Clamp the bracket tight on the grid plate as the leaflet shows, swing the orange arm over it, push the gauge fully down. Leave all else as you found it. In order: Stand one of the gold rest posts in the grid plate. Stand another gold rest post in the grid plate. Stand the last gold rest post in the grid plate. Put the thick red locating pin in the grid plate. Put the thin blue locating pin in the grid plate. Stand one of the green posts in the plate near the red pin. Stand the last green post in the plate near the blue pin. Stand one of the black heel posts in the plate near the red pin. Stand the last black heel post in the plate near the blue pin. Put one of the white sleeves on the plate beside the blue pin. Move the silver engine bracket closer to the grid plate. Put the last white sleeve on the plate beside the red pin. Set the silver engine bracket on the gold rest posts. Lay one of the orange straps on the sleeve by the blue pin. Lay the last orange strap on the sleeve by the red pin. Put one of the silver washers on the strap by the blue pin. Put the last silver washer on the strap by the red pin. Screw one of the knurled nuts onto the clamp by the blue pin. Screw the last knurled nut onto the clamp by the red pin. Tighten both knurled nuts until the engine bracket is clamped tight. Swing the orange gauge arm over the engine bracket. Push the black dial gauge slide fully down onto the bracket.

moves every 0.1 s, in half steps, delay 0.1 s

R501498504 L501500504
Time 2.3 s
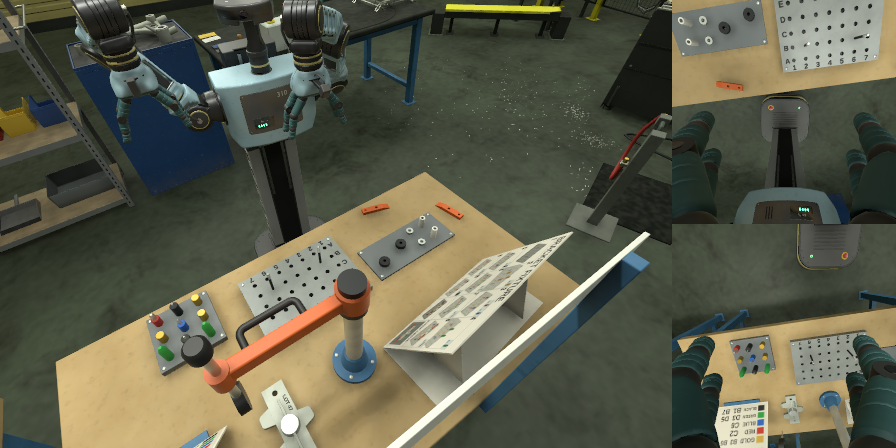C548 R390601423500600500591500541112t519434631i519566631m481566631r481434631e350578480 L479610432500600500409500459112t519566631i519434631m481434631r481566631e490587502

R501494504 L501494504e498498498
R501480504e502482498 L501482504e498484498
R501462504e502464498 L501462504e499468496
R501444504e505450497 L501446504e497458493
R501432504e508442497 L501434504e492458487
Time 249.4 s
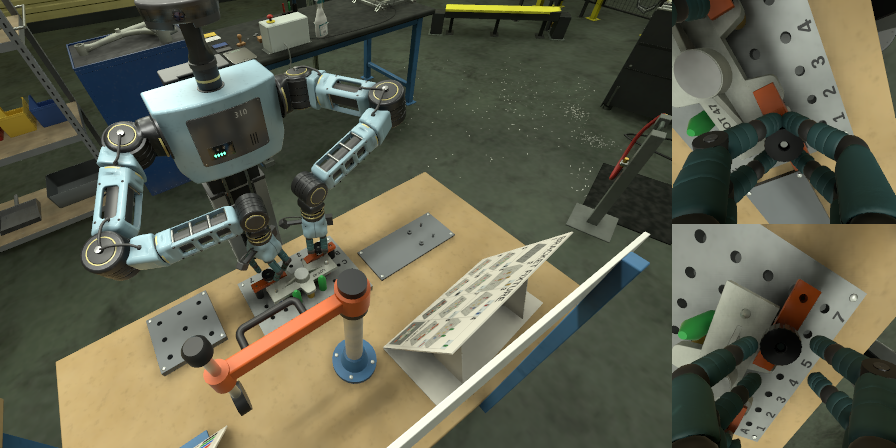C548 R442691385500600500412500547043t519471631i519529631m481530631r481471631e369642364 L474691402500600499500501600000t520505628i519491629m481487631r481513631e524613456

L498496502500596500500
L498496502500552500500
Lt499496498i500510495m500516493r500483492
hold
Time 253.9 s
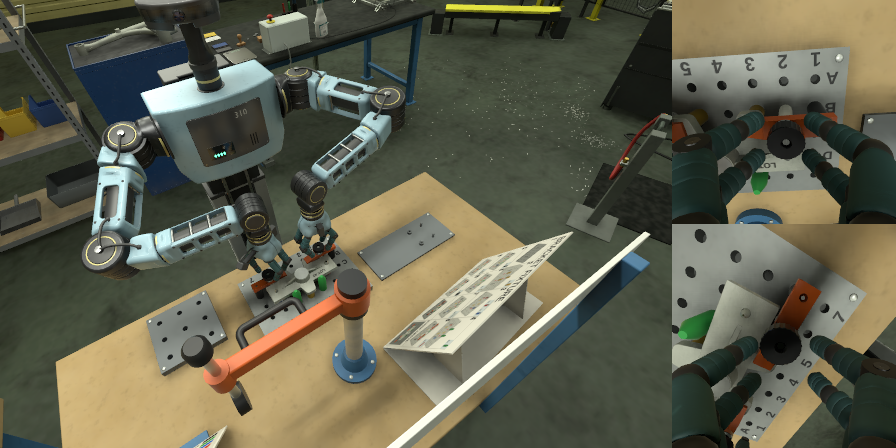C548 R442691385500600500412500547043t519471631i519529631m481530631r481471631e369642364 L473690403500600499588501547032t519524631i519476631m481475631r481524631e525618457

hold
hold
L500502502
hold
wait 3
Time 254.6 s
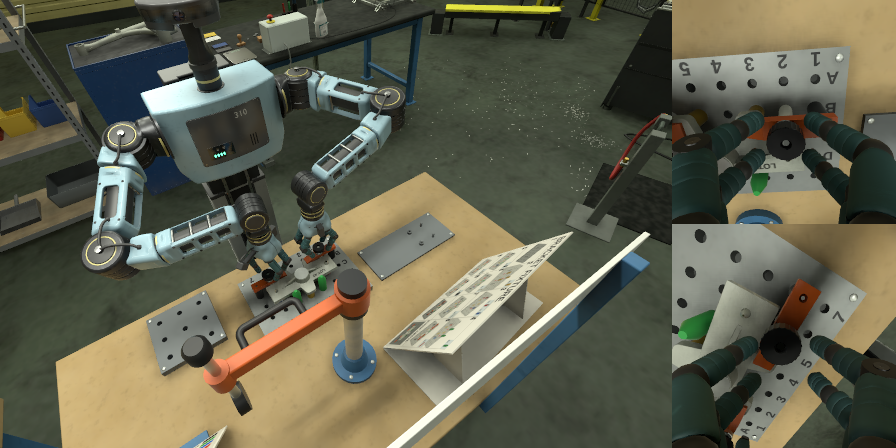C548 R442691385500600500412500547043t519471631i519529631m481530631r481471631e369642364 L473691403500600499588501547032t519524631i519476631m481475631r481524631e525618457

L500500502500502500500t500488500i500511500m500511500r500488500
L500500502500510500500
L498500502500548500500t500488500i500512500m500511500r500488500
L498500502500590498500i500505500m500505500r500501500
L498498502500622498500t500499499m500501500r500499499e497488493
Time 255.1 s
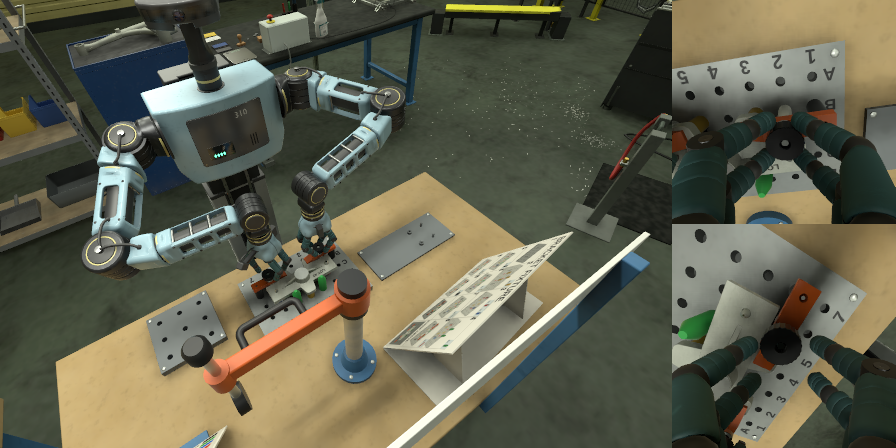C548 R442691385500600500412500547043t519471631i519529631m481530631r481471631e369642364 L474691403500600499594501533010t519513631i519486631m481485631r481516632e525618457

L498498502498636498500t500490495i500514493m500515493r500482492
L498498500498642500500t499482490i500527485m500528485r500468484
L498498500500644500500t499479489i500530481m500531481r500465480
L496496499500644498500t499484491i500524485m500529483r500467481
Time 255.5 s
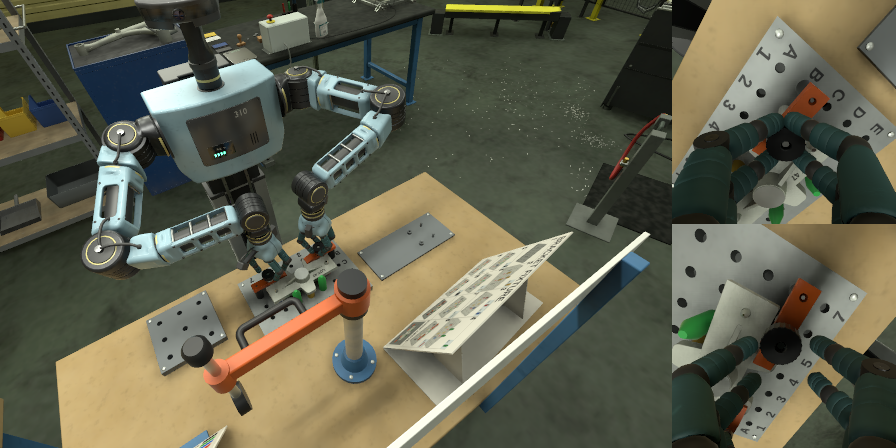C548 R442691385500600500412500547043t519471631i519529631m481530631r481471631e369642364 L474691403500600499590500457000t520505628i519494628m481488630r481515631e525617457

L496496497500642498500t499490494i500519487m500527484r500469482
L494496497498642498500t499493496i500517489m500524486r500471484e495492493
L494496499498644498500t498495497i500516491m500522488r500473486
L492496499500644498500t498496498i500515492m500521489r500474487
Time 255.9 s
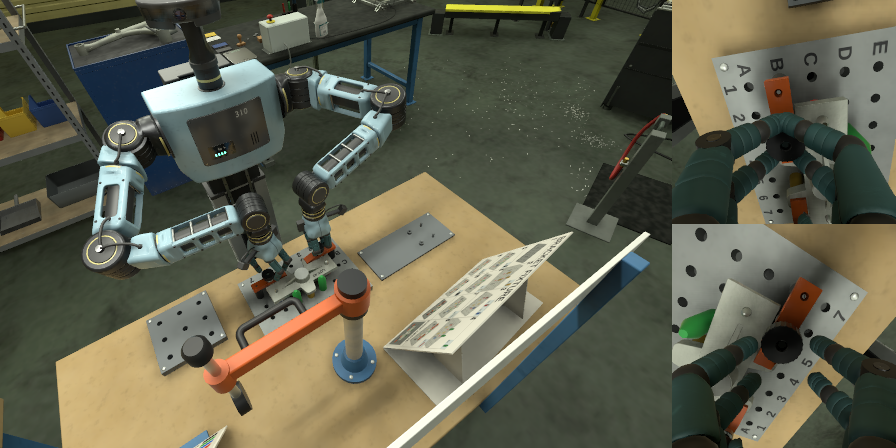C548 R442691386500600500412500547043t519471631i519529631m481530631r481471631e369642364 L474691403500600499529499404000t520501626i519495628m481489630r481515631e525616457

L492496499500644498500i500515492m500520490r500475488
L492496499500644498500t498497498m500519490e499490496
L496498499500482500500t497499500i500515491m500517491r500477489
L496500497500434500500t497502501m500514492
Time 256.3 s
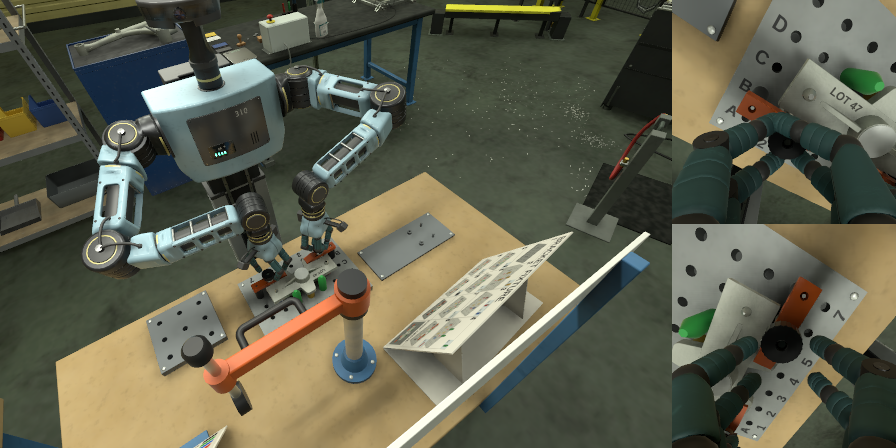C548 R442691386500600500412500547043t519471631i519529631m481530631r481471631e369642364 L474691403500600499452499412000t521497624i519491629m481494628r481514631e525615456

L496500497
hold
hold
L498500502500500500500
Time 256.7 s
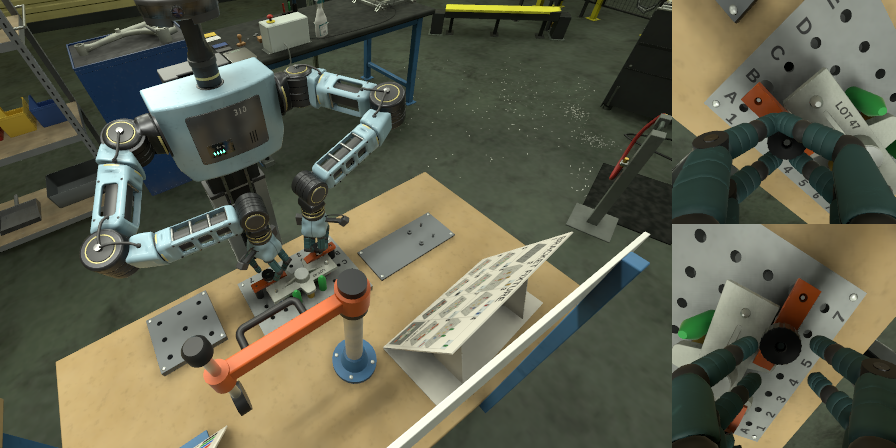C548 R442691385500600500412500547043t519471631i519529631m481530631r481471631e369641364 L474691403500600500485500401000t521499625i519492629m481491629r481512630e525615457

hold
hold
hold
L498498502500500500500
hold
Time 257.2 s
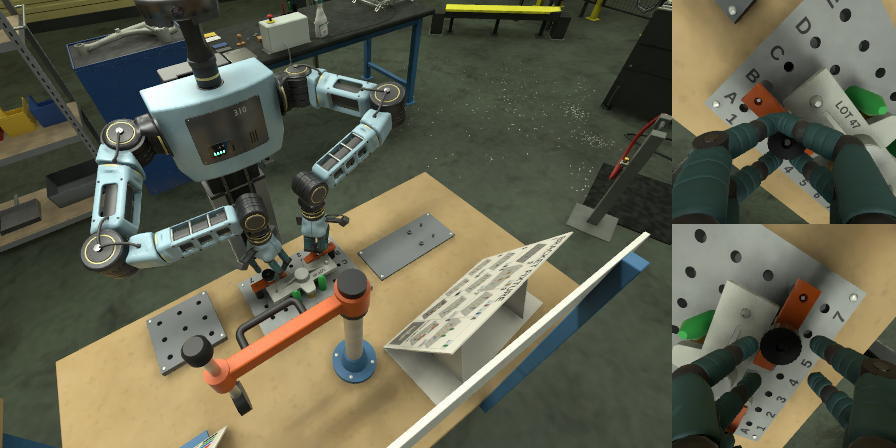C548 R442691385500600500412500547043t519471631i519529631m481530631r481471631e369641364 L474691403500600499484500401000t521499625i519492629m481492629r481512630e525615457

Lt497501500i500515491
Lt498501500i500513493m500515492r500480490
Lt499502500
L498498500500496500500t499505501i500508495m500511494r500483492
L498500498500494500500t498517504i500494500m500497499r500497497
Lt498529506i500478503m500483502r500512500
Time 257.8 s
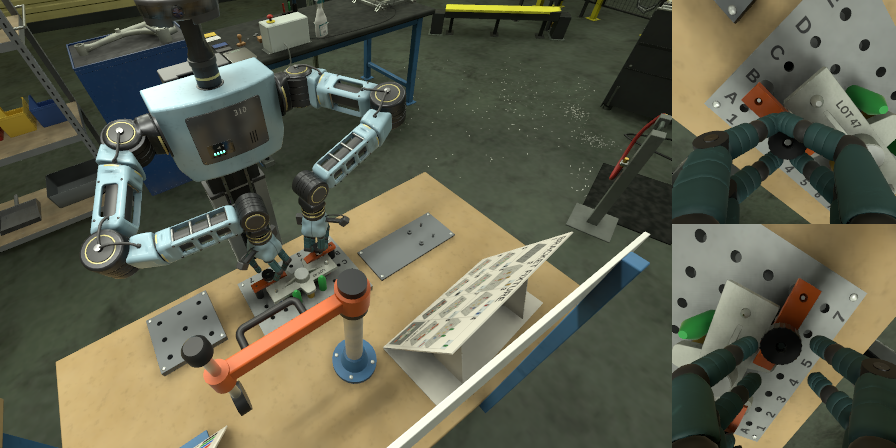C548 R442691385500600500412500547043t519471631i519529631m481530631r481471631e369641364 L474691403500600500483499401000t521500624i519493628m481492629r481513631e525615457

L498498498500496498500t499533507i500474504m500480503r500516501
Lt498535507i500477503m500479502r500516500
Lt498535506i500489501m500489501r500512500
Lt498517502i500497500r500505500
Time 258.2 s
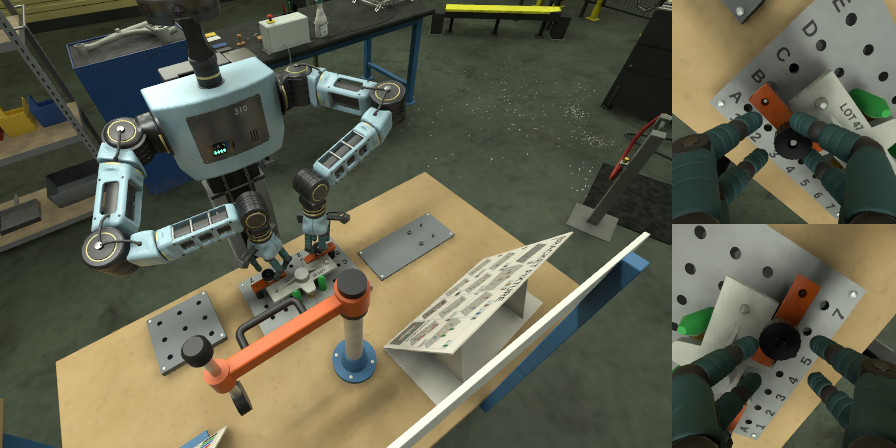C548 R442691386500600500412500547043t519471631i519529631m481530631r481471631e369641364 L475691404500600499486499401035t520523629i519471631m481475631r481527631e525615457

Lt499499500i500501500r500501500
L499498506t500492500i500502500r500498500
Lt500491500
Lr500498500
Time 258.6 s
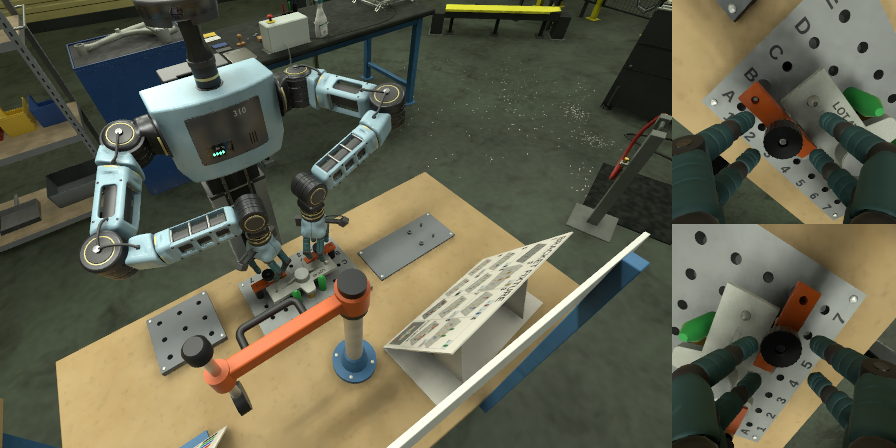C548 R442691385500600500412500547043t519471631i519529631m481530631r481471631e369641364 L474691402500600500486500401051t519535631i519468632m481471631r481531631e524615456

Li500501500
Li500501500
Lt500499500
L492498503t500499500i500502500
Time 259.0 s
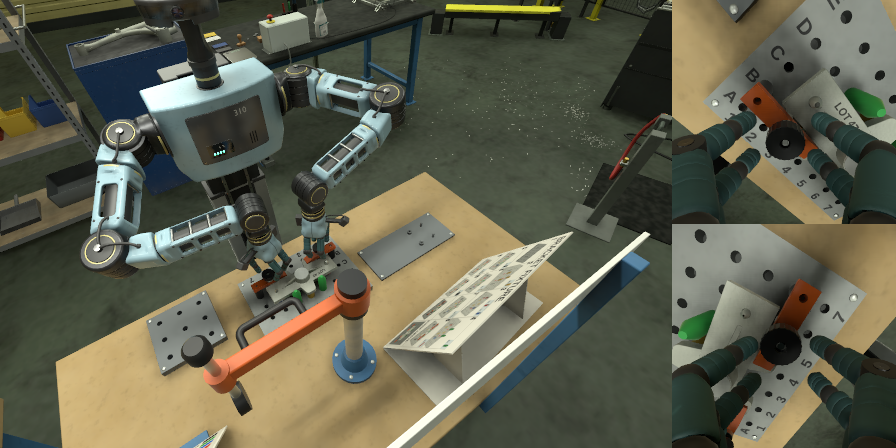C548 R442691385500600500412500547043t519471631i519529631m481530631r481471631e369641364 L474691403500600500486500401045t519530631i519469632m481471631r481530631e524615456

L483500504
L473500502
L469500502
L476500501
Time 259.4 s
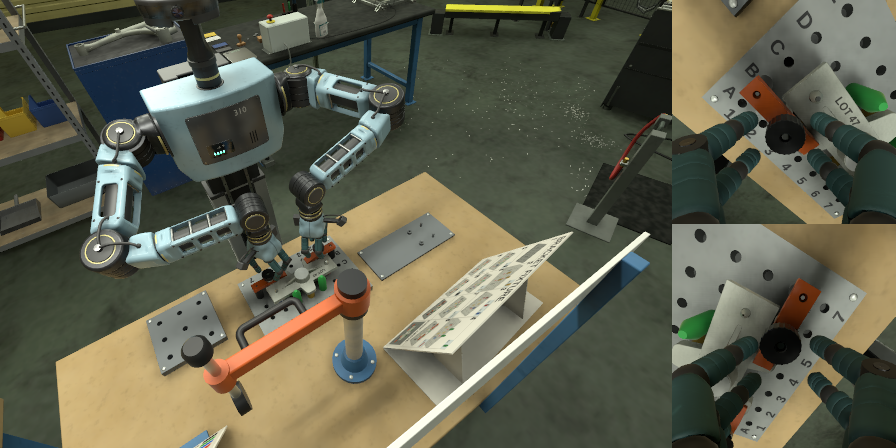C548 R442691385500600500412500547043t519471631i519529631m481530631r481471631e369641364 L472691403500600500486500401043t519530631i519471632m481471631r481529631e524615455

L486500502
hold
hold
L498498502
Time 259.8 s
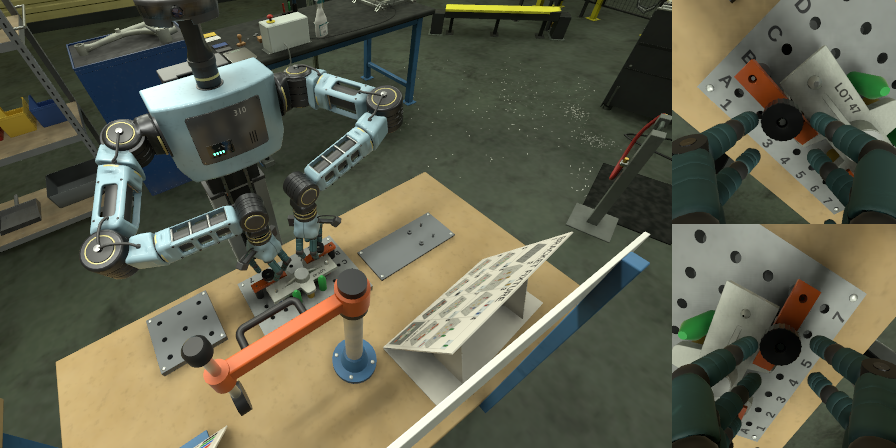C548 R442691385500600500412500547043t519471631i519529631m481530631r481471631e369641364 L469691403500600500486500401042t519530631i519471632m481471631r481529631e523616453

hold
Rt500507500i500493500m500493500r500508500 Lt500493500i500508499m500507500r500493500
Rt500512500i500488500m500488500r500513500 Lt500488500i500513499m500512500r500488500
Rt500512500i500488500m500488500 Lt500488500m500512500r500488500
Rt500503498i500496498m500495498r500504498 Lt500498499i500505499m500504499r500496499
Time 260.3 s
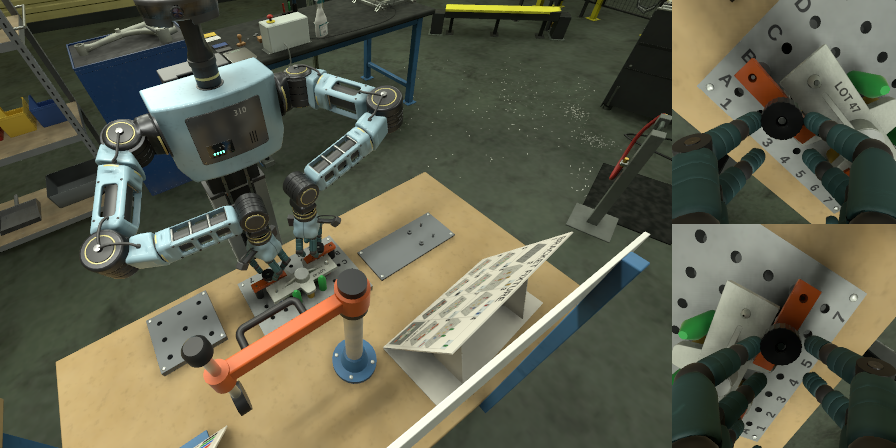C548 R442691385500600500412500547031t519476632i519523631m481523631r481479632e369641364 L469691403500600500486500401030t519522631i519476632m481477631r481523631e522616453

Rt500513494i500482492m500483492r500516492 Lt500490495i500521492m500516493r500484493
Rt500523488i500466481m500470482r500530482 Lt500479489i500537481m500530483r500470483
Rt500529485i500460475m500465477r500535476 Lt500473485i500544472m500536476r500464476
Rt500528486i500462476m500476484r500524483 Lt500474487i500543473m500525483r500475483
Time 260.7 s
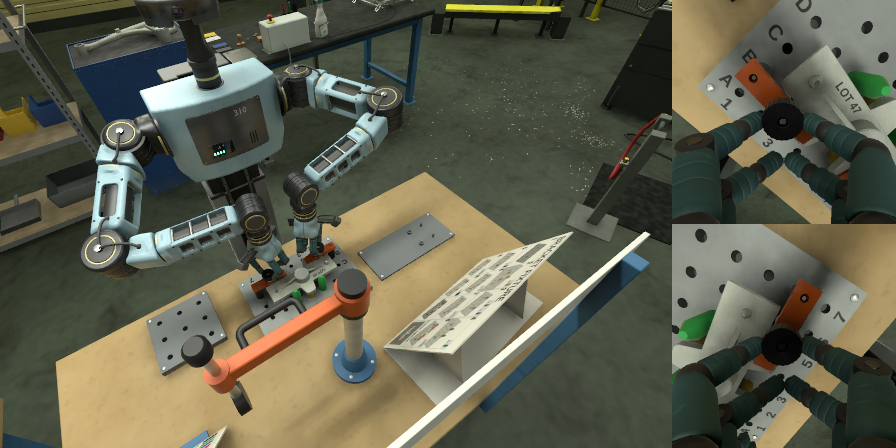C548 R442691385500600500412500547027t518477630i519520630m481506624r481495625e369641364 L469691403500600500486500401026t519520630i519477631m481495625r481505625e523616453

R498496502500506500500t500531485i500459474m500476484r500524483 L500498502498504500500t500471486i500546471m500525484r500476484
R500496500500526500500t500531486r500524484 L499498506498524500500m500524484
R504496499500548500500 L501498508498546500500
R507498497500564500500 L503498510500564500500m500524483
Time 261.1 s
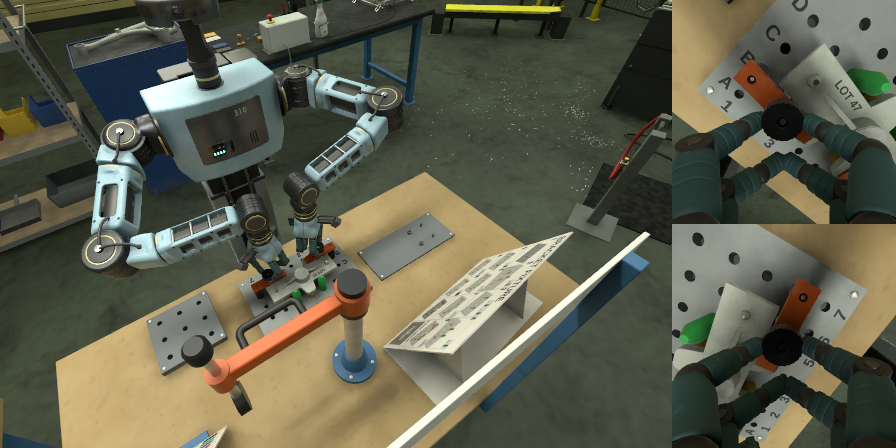C548 R442691385500600501416500554026t518478630i519520630m481505624r481495625e369641364 L469692403500600500479500402026t519520629i519478631m481495625r481505625e523616453

R507498495498568500500 L505498511500568500500
R505498497498556500500 L503498510500556500500
R503498496498542500500 L503498508498542500500
R500498498500532500500 L501498506498532500500
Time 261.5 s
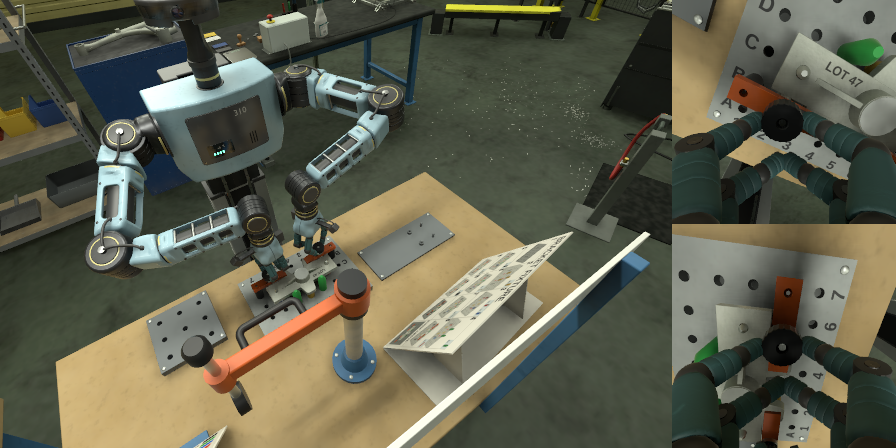C548 R444691384500600500438500579026t517478630i519520630m481505625r481495625e370643365 L470692405500600500448500415026t520520629i519478631m481495625r481505625e523615455

R497498504500492500500 L498498502500492500500
hold
hold
hold
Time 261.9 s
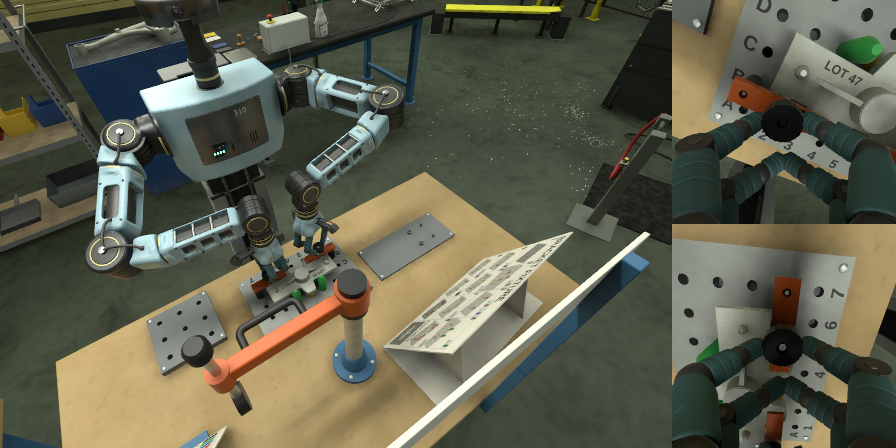C548 R444691384500600501438500579026t518478630i519520630m481505625r481495625e370643365 L470691405500600500447500415026t519520630i519478631m481495625r481505625e524616455

hold
R500498498500524500500
R503498494500548500500
R503498492500566500500
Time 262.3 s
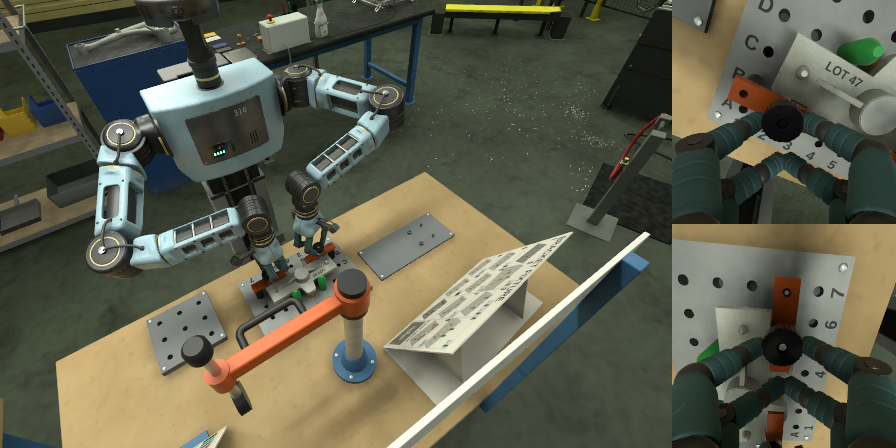C548 R444691384500600501442499581026t518478630i519520630m481505625r481495625e370643365 L470691405500600500449500414026t519520630i519478631m481495625r481505625e524616455

R503498492500572500500i499458473
R501498490500574500500
R501498490500572500500
R497498504500490500500 L498498502500500500500
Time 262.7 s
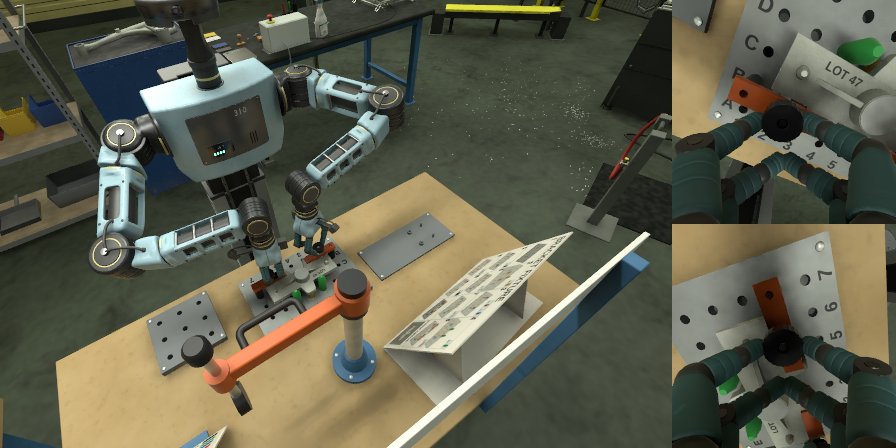C548 R445691382500600501478499598027t517478630i519521630m481505625r481495625e370645366 L470691405500600500449500414026t519520630i519478631m481495625r481505625e524616455

Rt502530486i499457473 Li501546470r500475483
Ri499457472
Ri499457472
Ri499457472
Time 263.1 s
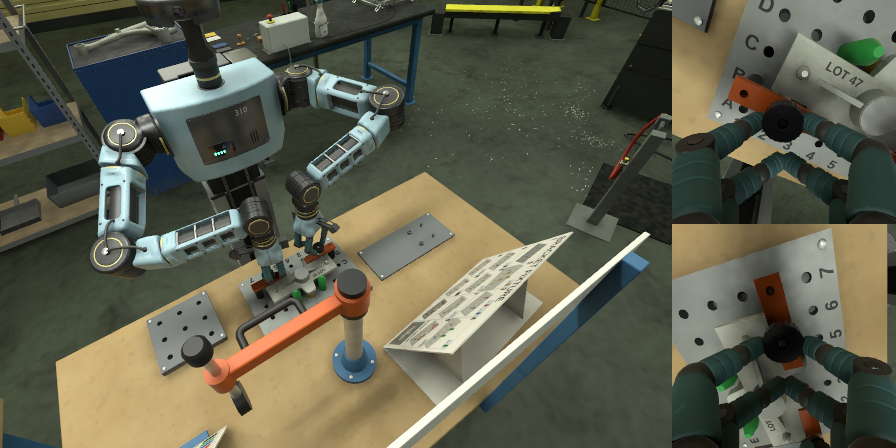C548 R445691383501600501470499595026t519479630i519521630m481505625r481495625e370645366 L470691405500600500449500414026t519520630i519478631m481495625r481505625e523616455

Rt500523491i499466482m500481489r500519488 Lt500477491i501537481m500519488r500481488
Rt500508498i499487496m500493497r500507497 Lt500492498i500514496m500507497r500493497
R492496501t500499500i500501500m500501500r500499500 Lt500501500i500499500m500499500r500501500
R494490501t500497500i500503500m500503500r500497500 L498500502t500503500i500497500m500497500r500503500
R494480501t500497500i500504500m500503500r500497500
R496464501
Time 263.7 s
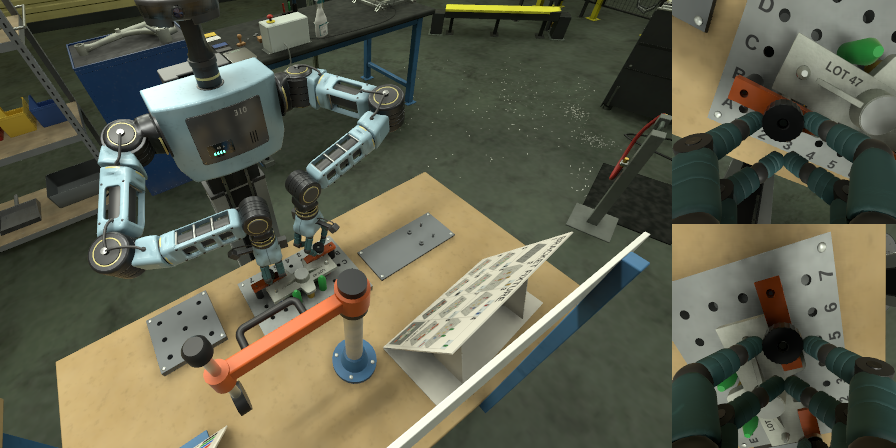C548 R445690382500600501469499595032t519475630i519523631m481508626r481493626e370645366 L470691405500600500449500414031t519523630i519475631m481492626r481507626e523616455

R496450501i500501500 Li500499500
R492440497498494500500m500508502r500491502e502466486 Lt500498500
R485438494496488501500t500501500m500512504r500487504e497452481 L500498502
R481444491490474501500i500501500m500513504r500486504e491434477 Li500501500m500495502r500506502
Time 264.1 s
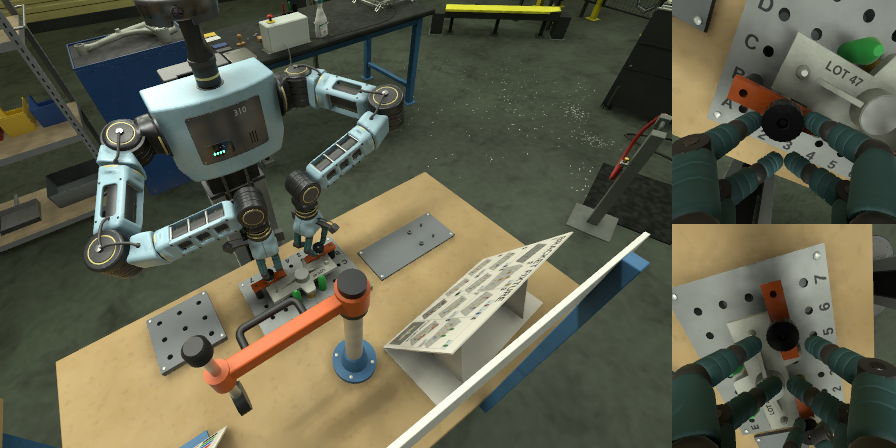C548 R444682382501600500467500595035t519474630i519525631m481512626r481489627e370642364 L470692405500600500449500414032t519523630i519474631m481492626r481508626e523616455

R477450491486460502500t500500501m500511503r500489503e487434478 L498494502
R471448488484448502500m500507502r500493502 L500486502m500495501r500505501
R468440485481442503500e476442486 L500476502
R464434483479442503500m500503501r500497501e467434487 L500462502r500501500
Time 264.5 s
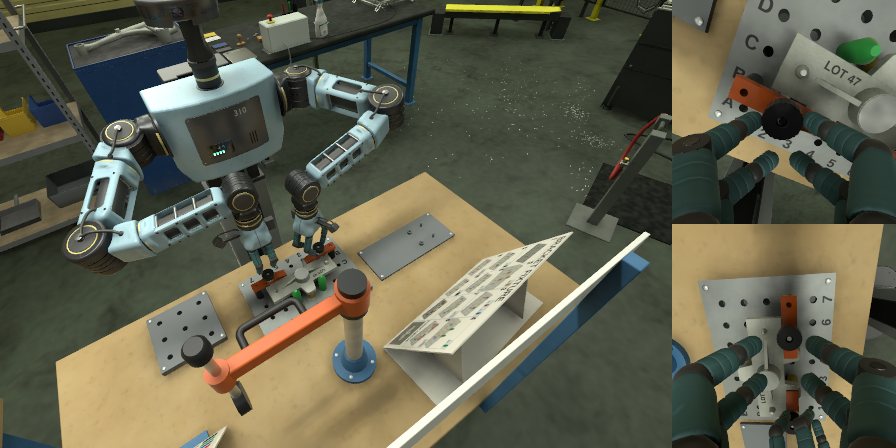C548 R440674380501600494450506586036t519474631i519526631m481523630r481477630e368631361 L470691405500600500449500414032t519522630i519475631m481488627r481513627e524616455

R462432481479442503500e463438491 L498446502i500502499
R460432480480442501500 L495430495t499500500i500501500m500496502r500504502
R460432480480440501500 L492416485498498500500t499502501m500493503r500507503
R460432482479440503500 L486414472492488497500m500491503r500509503
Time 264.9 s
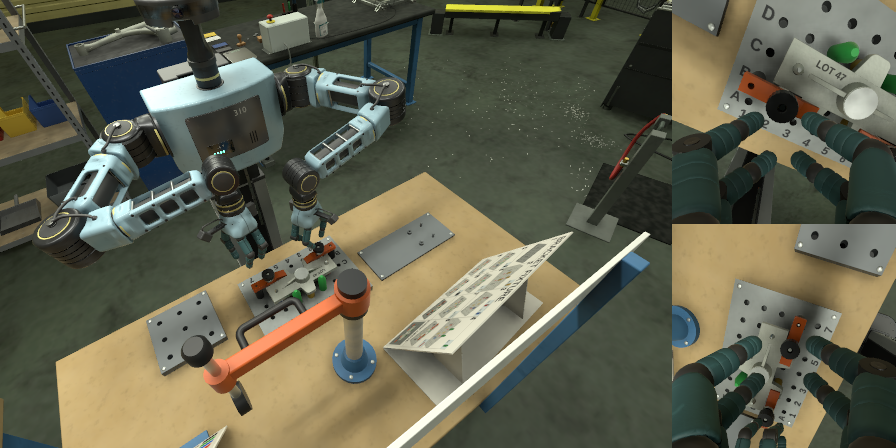C548 R434662376505598481421516559036t519474631i519526631m481526631r481474631e362621359 L470681404500600500449500414030t519522630i519476631m481485628r481515628e524612456

R460432480479442503500 L481418461482476495500m500493503
R460432480479442503500 L473422446473460492500t500501500m500495502r500505502
R460432480479442503500 L469426433463450491500m500497501r500503501
R460432480479440503500 L463424420459444490500t500501500r500502501
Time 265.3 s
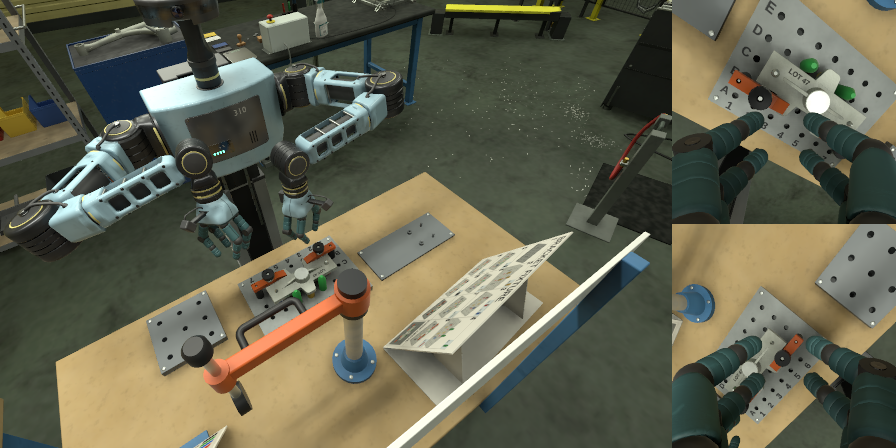C548 R427650372512595472406520527036t519474631i519526631m481526631r481474631e353615360 L466667396504599490463492408032t518524631i519476631m481477631r481523631e522605453

R460432480479442503500 L460422411457444492500
R460432480480442501500 L461420406457444492500m500499500r500501500
R460432480480442501500 L463422402457444492500
R460432480480440501500 L466424398460450494500e424458449
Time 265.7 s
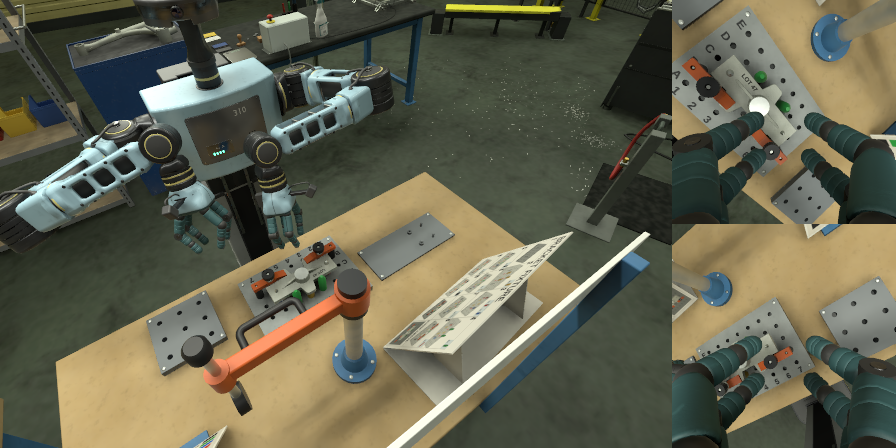C548 R422640369521592467402520495036t519474631i519526631m481526631r481474631e342612363 L461656383514595472489473404032t518524631i519476631m481476631r481524631e514598445

R462432482479440503500 L470426397462458499500
R462432482479440503500 L475426393462464501500
R462432481477442503500 L479430392463468503500
R462430481478442501500 L483432391463470503500
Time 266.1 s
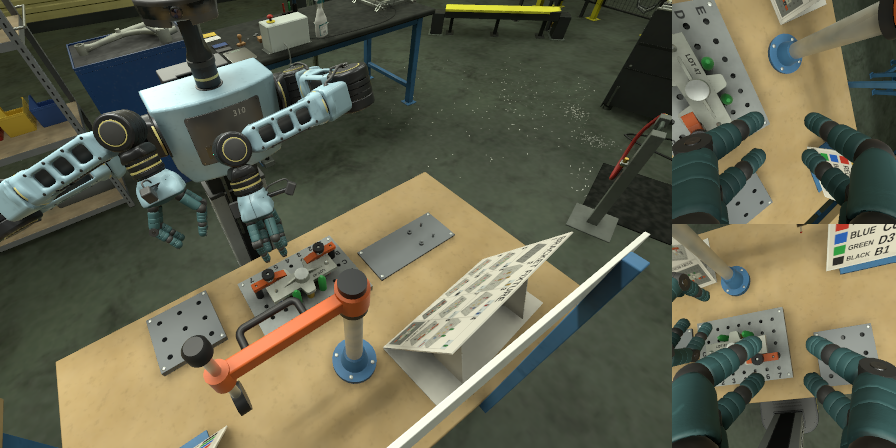C548 R414627365533588466412516455036t519474631i519526631m481526631r481474631e330610369 L456642362527586456516451414032t518524631i519476631m481476631r481524631e501592437

R462432481480442501500 L483434391463470505500
R464434481480442501500 L485436391461470505500
R466438481482446501500 L487442391461470505500
R470446484484452502500 L500470397469478502500
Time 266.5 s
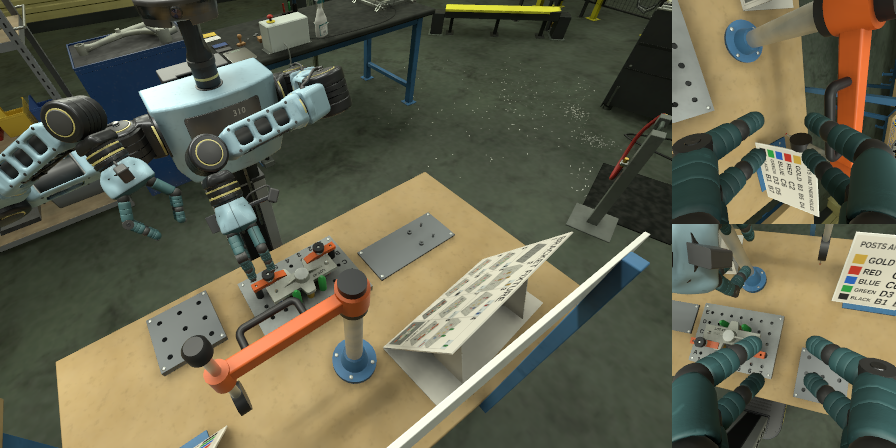C548 R409617361542585468429509430036t519474631i519526631m481526631r481474631e320609375 L453632345533578447530438428032t518525631i519476631m481476631r481524631e488590431

R476454486486460500500 L515502407
R481464491488468500500 L527532423490496499500
R487472494490476501500 L531544440
R494482499 L528544458496500499500
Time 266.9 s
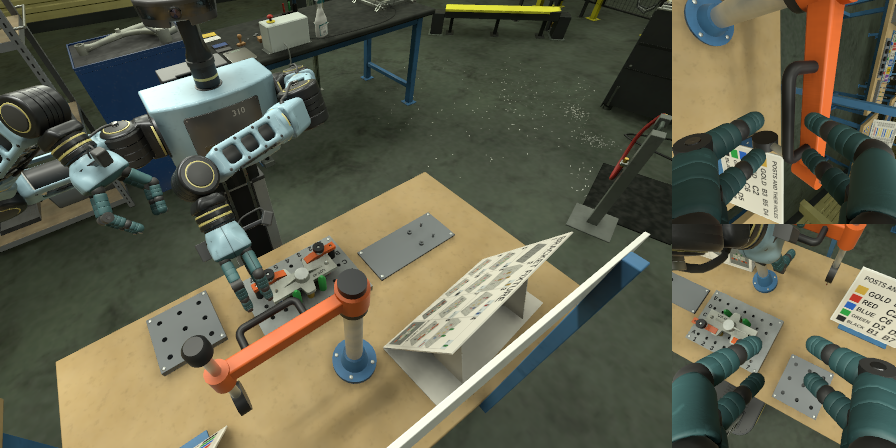C548 R404608358550582473451501413036t519474631i519526631m481526631r481474631e317609379 L454631327538571441538430439032t518525631i519476631m481476631r481524631e475595426

L522536473
L514522486
R499498504 L509512495
hold
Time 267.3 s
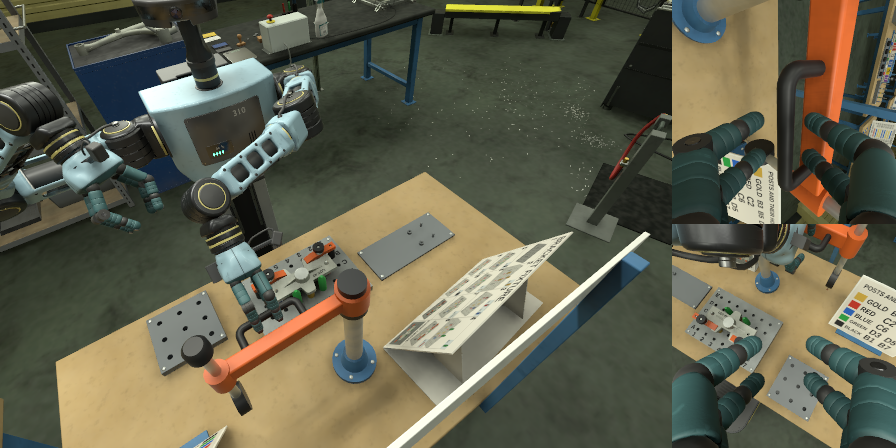C548 R403607358551582473454500411036t519474631i519526631m481526631r481474631e316609379 L458636322538571440538429440032t518525631i519476631m481476631r481524631e471600424

hold
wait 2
L501498504
R503498505
R505498507
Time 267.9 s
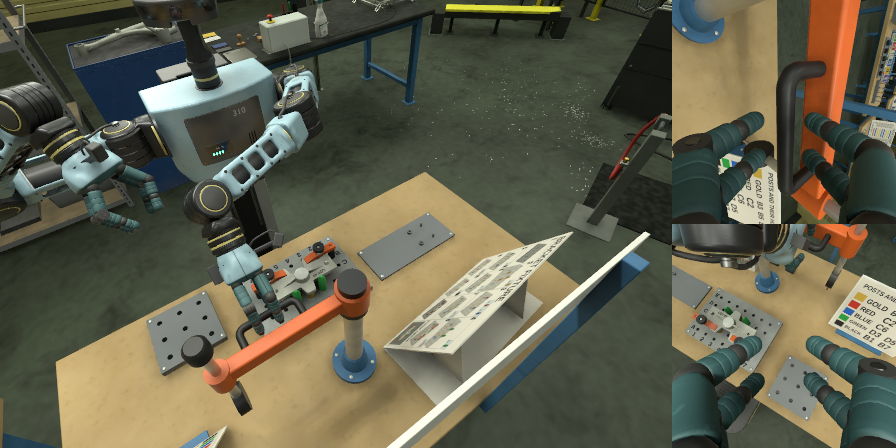C548 R403607358551582473454500411036t519474631i519526631m481526631r481474631e316609379 L458637321538571440538429440032t518525631i519476631m481476631r481524631e471601424

hold
hold
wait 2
Lt500495500i500505500m500505500r500495500
hold
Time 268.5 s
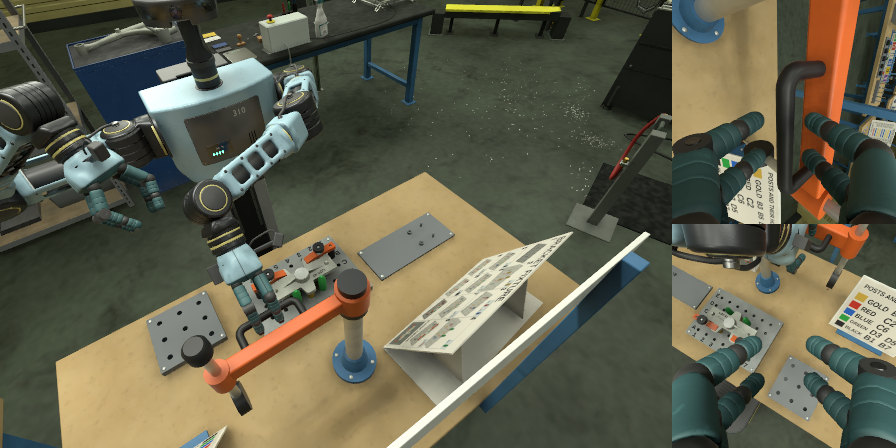C548 R404607358551582473454500411036t519474631i519526631m481526631r481474631e317609379 L458637321538571440538429440032t518524631i519476631m481476631r481524631e471600424

Li500505500
Lt500495500i500505500m500505500r500495500
Lt500495500i500505500m500505500r500495500
Li500505500
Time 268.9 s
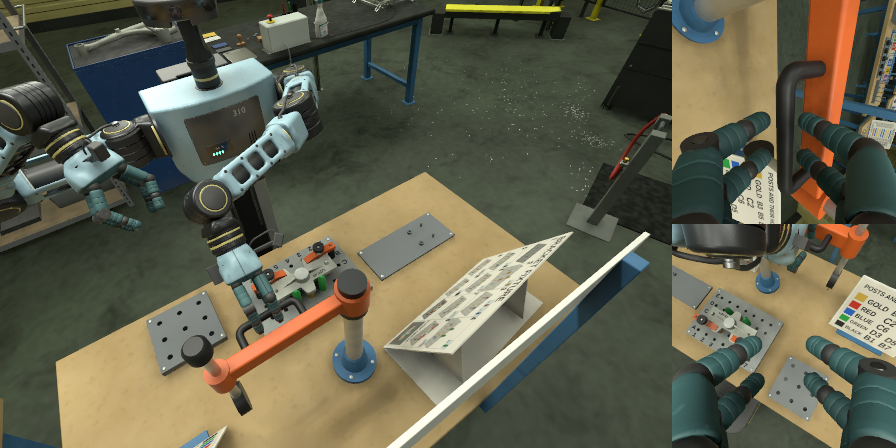C548 R404607358551582473454500411036t519474631i519526631m481526631r481474631e317609379 L458637321538571440538429440020t518518631i519482631m481481631r481519631e471600424

Lt500495500i500505500m500505500r500495500
Lt500495500i500505500m500505500r500496500
Lt500495500i500505500r500496500
Lt500495500i500505500m500505500r500495500
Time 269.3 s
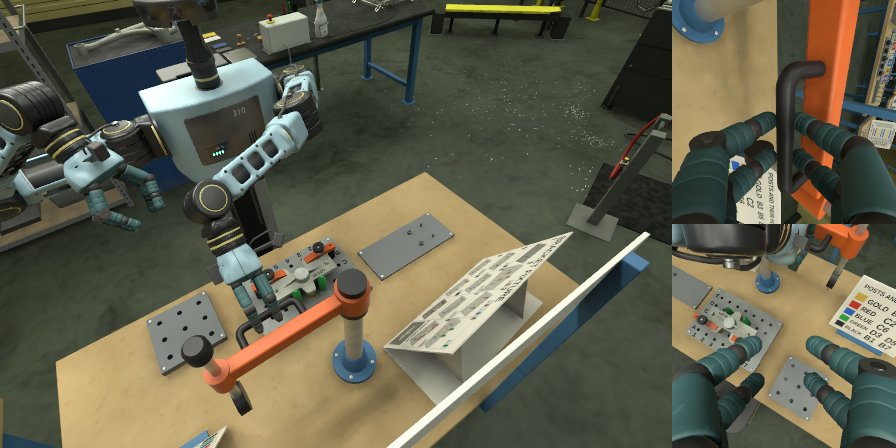C548 R404607358551582473454500411036t519474631i519526631m481526631r481474631e317609379 L458637321538571440538429440010t518513631i519487631m481486631r481514631e471600424

Lt500501500i500505500m500505500
Li500505500r500495500
Li500501500m500505500r500501500
Lt500488495i500515492m500514493r500485493
Lt500477488i500530480m500529481r500470481
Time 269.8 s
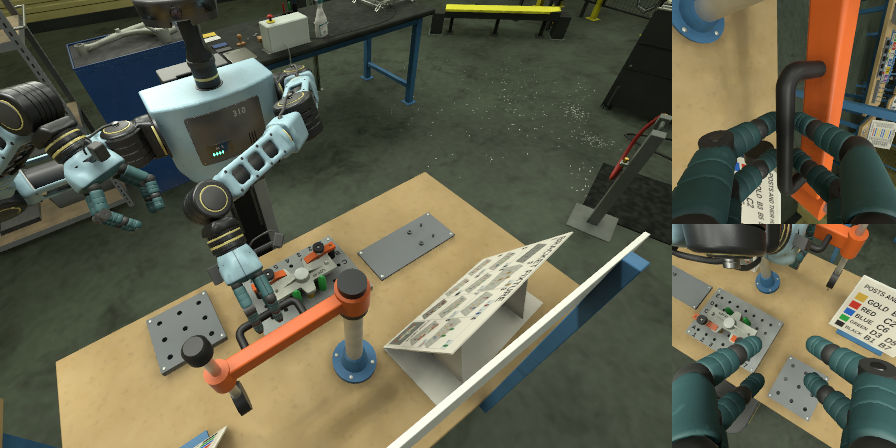C548 R404607358551582473454500411036t519474631i519526631m481526631r481474631e316609379 L458637321538571440538429440005t518513631i519491632m481491631r481511632e471600424

Lt500469481i500540466m500539467r500458467
Lt500474483i500538468r500463470
Li500535470m500535471
L496490516500502500500r500467472
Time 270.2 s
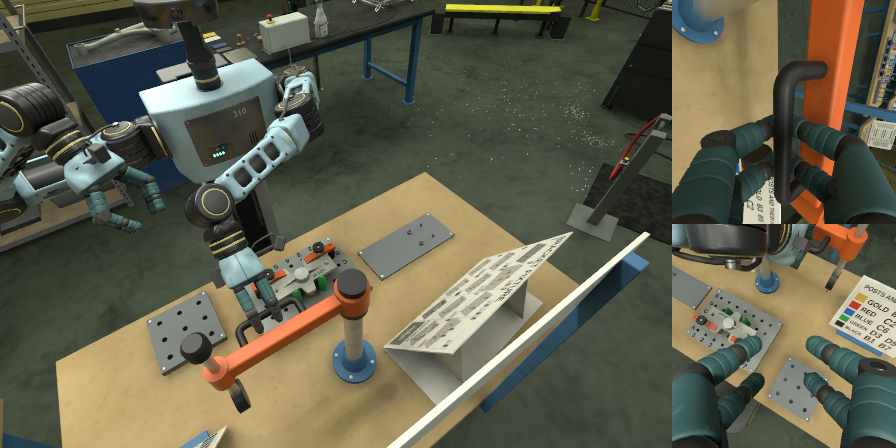C548 R404607357551582474454500411036t519474631i519526631m481526631r481474631e316609379 L459638320538571440538429440000t518504628i519496629m481495629r481503628e471601423

L495490523500508500500t500499500i500508496m500508496r500494497
L494490531500516500500t500489494i500523485m500523485r500479487
L494490542498522500500t500479486i500535471m500535471r500467473
L495490548500528500500t500477485i500537469m500537470r500465471
